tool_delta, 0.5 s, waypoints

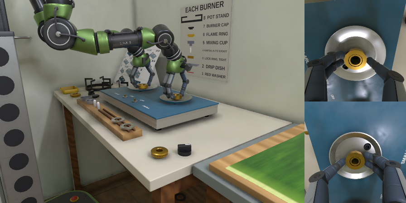R 91 223 902, -1 100 -1, -79 -1 -61, 45, tips 0 -32 146, 12 29 146, -12 30 147. L -57 224 1132, 0 100 0, 92 0 38, 53, tips 0 36 145, 12 -34 146, -12 -35 146. Base. Camera 1131, -1 27 96, 100 3 0

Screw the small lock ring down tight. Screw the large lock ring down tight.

R499499500501500358505t500498500i500503500m500502500 L500501500499500359505t500502500i500498500m500498500 B500500500
